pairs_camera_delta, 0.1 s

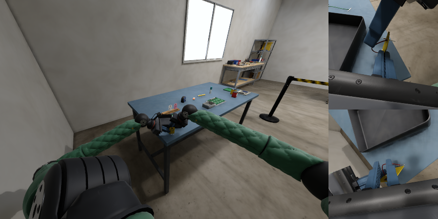R 53 115 782, -44 49 75, 87 43 23, 14. L 28 150 774, 80 40 44, 10 64 -76, 1. Camera 550, 0 -88 -48

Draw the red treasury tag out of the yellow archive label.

R: position x=+0 y=+1 z=+1 rotation rx=+0.0 ry=+0.1 rz=+0.0 | L: position x=+0 y=+0 z=+0 grip=-1
